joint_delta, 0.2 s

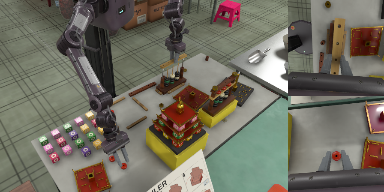R joints 82 69 -122 55 -24 10 -69, 545 -667 866, 47 -18 -87, -35 -94 0, 26. L joints 107 0 -112 81 -71 20 60, 483 -48 1009, 0 0 -100, 94 -35 0, 21. Torso joints 793. Base. Camera 933 -1152 1812, -37 64 -67, 86 50 0

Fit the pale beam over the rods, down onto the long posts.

R500500500500499500500500 L492500496500505492501479 B500500500
